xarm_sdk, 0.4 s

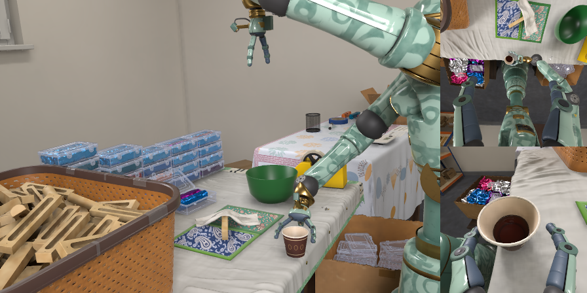R 325 63 39, -13 88 -46, 99 15 0, 79, tips 0 -45 97, 0 44 97. L 410 46 463, 0 0 -100, 0 -100 0, 83, tips 0 50 96, 0 -49 97. Camera -28 971 503, 50 -83 -23, -86 -50 -6
right.set_servo_cartesian([324.7, 63.4, 39.1, -180.0, -62.9, 98.7])
right.set_gripper_position(802)
right.move_thumb(0.0, -45.1, 96.5)
right.move_index(0.0, 44.4, 96.7)
left.set_servo_cartesian([410.3, 46.2, 462.9, -179.9, 0.1, 0.0])
left.set_gripper_position(850)
left.move_thumb(0.0, 49.7, 96.4)
left.move_index(0.0, -49.3, 96.7)

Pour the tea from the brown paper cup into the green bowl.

right.set_servo_cartesian([323.7, 68.1, 38.1, -180.0, -62.9, 98.7])
right.set_gripper_position(531)
right.move_thumb(0.0, -32.1, 96.5)
right.move_index(0.0, 30.1, 96.8)
left.set_servo_cartesian([410.4, 46.1, 462.9, -179.9, 0.1, 0.0])
